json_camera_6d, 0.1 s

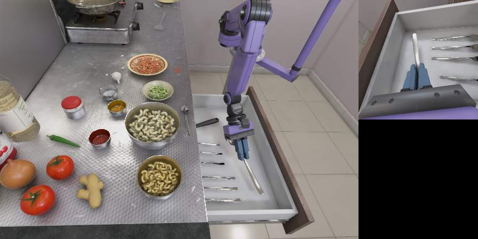R 234 134 726, 21 97 9, -96 22 -19, 10. Camera 669, 6 -68 -73
{"arm": {"position": [0.234, 0.134, 0.726], "rotation": [0.204, 0.045, -0.978, -0.957, 0.220, -0.189], "gripper": 0.010}}

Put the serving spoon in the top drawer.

{"arm": {"position": [0.239, 0.147, 0.739], "rotation": [0.201, 0.036, -0.979, -0.957, 0.219, -0.188], "gripper": 0.000}}
